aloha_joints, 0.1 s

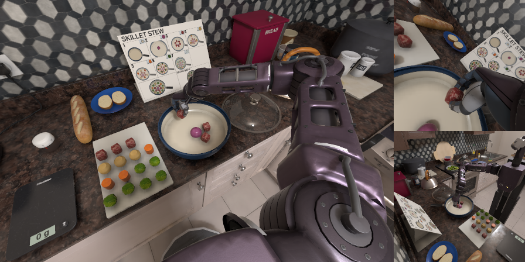R joints 92 59 -106 106 62 -46 43, 535 -207 98, 1 1 -100, 96 30 1, 25, tips 13 19 104, 20 57 105, 5 57 105, -9 35 47, -18 34 43. Torso joints 731. Base. Camera 116 -41 542, 54 -30 -79, -50 -87 0
[1.609, 1.033, -1.842, 1.856, 1.086, -0.801, 0.747, 0.31, 0.013, 0.019, 0.104, 0.020, 0.057, 0.105, 0.005, 0.057, 0.105, -0.009, 0.035, 0.047, -0.018, 0.034, 0.043, 0.731, 0.000, 0.000, 0.000]

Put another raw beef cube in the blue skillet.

[1.576, 1.057, -1.857, 1.833, 1.101, -0.744, 0.663, 0.13, 0.013, 0.027, 0.103, 0.020, 0.054, 0.104, 0.005, 0.053, 0.103, -0.009, 0.035, 0.047, -0.017, 0.034, 0.043, 0.731, 0.000, 0.000, 0.000]
